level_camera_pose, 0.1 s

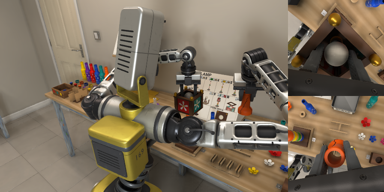R 372 426 789, 12 91 40, 96 0 -29, 30. L 168 476 948, -1 100 0, 98 0 -22, 48. Base. Camera 770, -4 43 90, 99 10 0
R593606447512591540596500471030 L542619487499600500598500478048 B500500500

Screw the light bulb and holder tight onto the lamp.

R593606447512591540596500471024 L542619487500600500596501529048
